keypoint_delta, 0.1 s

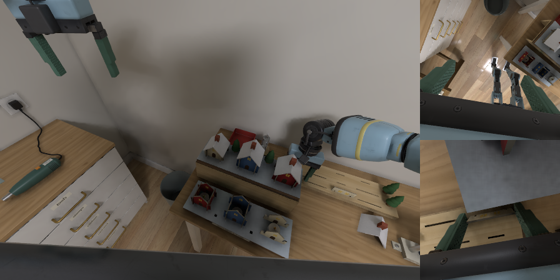R 340 578 365, -9 98 -19, -90 0 43, 77. L -266 154 356, 0 100 1, 100 0 -5, 110. Base. Camera 1415, 0 72 69, 100 0 0

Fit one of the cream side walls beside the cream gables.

R500500500486500506514500493 L500500500 B500500500
